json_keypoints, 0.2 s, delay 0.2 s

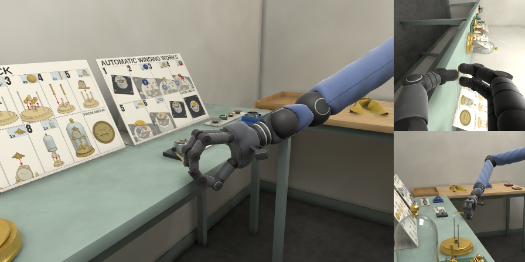R 711 30 45, 29 92 -26, 10 24 96, 0, tips 0 -13 159, 15 8 161, -15 10 160. Base. Camera 256 433 314, 70 -66 -29, -69 -72 -2
{"arm": {"points": [676.4, -80.8, 76.4, 710.5, 27.2, 35.3, 712.5, 32.1, 54.6], "thumb": [0.0, -13.2, 158.6], "index": [15.2, 7.6, 160.5], "middle": [-15.2, 9.9, 160.2]}, "base": [0.0, 0.0, 0.000]}

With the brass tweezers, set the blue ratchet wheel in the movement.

{"arm": {"points": [715.0, -96.2, 150.3, 723.0, -10.8, 65.8, 726.3, 1.7, 81.1], "thumb": [0.0, -11.5, 158.3], "index": [15.2, 5.9, 159.1], "middle": [-15.2, 9.1, 159.2]}, "base": [-0.1, 0.0, 0.000]}
